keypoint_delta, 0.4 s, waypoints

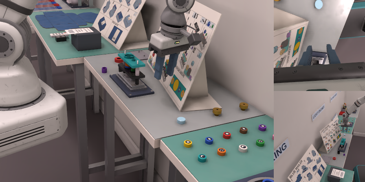R 87 361 897, -11 99 13, -79 0 -62, 36. Base. Camera 481, 1 42 91, 100 -2 0

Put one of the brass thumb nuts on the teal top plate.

R569518434484497510495497498 B500500500
